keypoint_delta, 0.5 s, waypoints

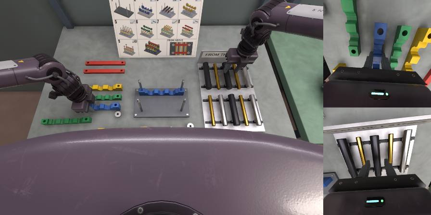R 332 599 433, -1 100 0, 100 1 0, 42. L -323 652 262, 0 100 0, -1 0 100, 22. Base. Head 0 68. Camera 664, 0 93 37, 100 0 0

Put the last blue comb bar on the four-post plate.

R500500500 L585363496500501478500501521 B500500500
